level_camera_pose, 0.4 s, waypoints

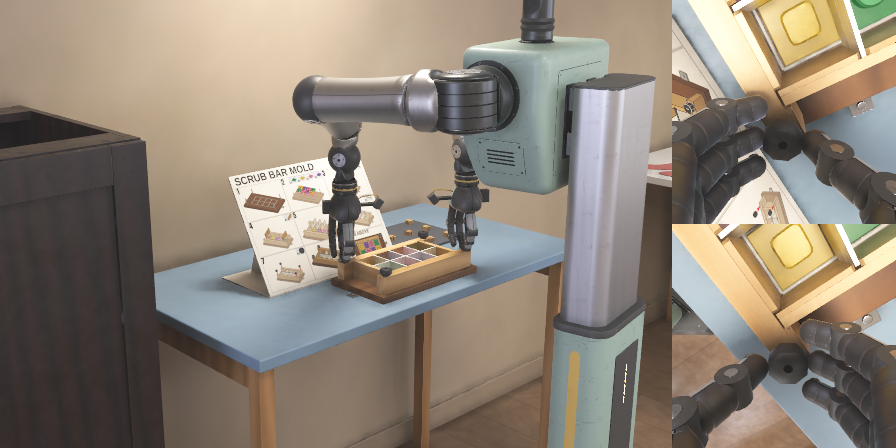R 316 716 2258, 1 100 0, -22 0 98, 26, tips 0 -20 145, 23 19 146, 0 23 147, -23 19 146. L 18 716 2178, 0 100 -1, 20 -1 -98, 23, tips 0 21 145, 23 -19 146, 0 -20 147, -23 -19 146. Base. Camera 1638, 0 28 96, 100 1 0
R579679814501600500478500598026t500500500i500500500m500500500r500500500 L504679795500600499520499402023t500500500i500500500m500500500r500500500 B500500500

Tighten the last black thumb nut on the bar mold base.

R579679814501600501499499600006t500523490i500488496m500484496r500488496 L504679794500600500499500400005t500477490i500511497m500514495r500511497
